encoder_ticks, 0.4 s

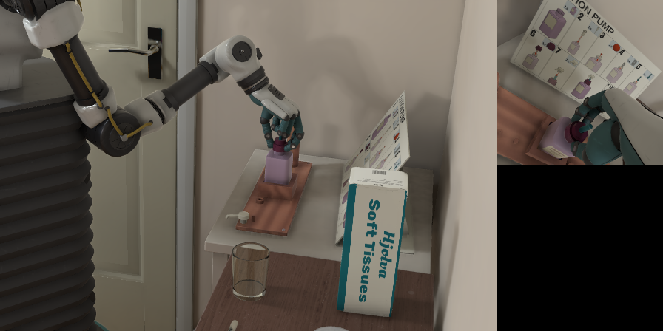R joints 24 -2 97 -30 -91 45, 518 -300 128, 0 0 -100, 62 -78 0, 22, tips 10 28 124, 25 65 125, 5 65 125, -10 43 56, -22 42 50. Torso joints 292. Base. Camera -581 -1589 823, 56 72 -41, 80 -60 4
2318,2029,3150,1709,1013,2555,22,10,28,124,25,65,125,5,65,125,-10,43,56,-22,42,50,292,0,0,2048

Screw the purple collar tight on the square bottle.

2327,2024,3135,1689,1000,2591,7,27,69,104,21,45,117,5,45,116,-11,43,56,-22,42,50,292,0,0,2048
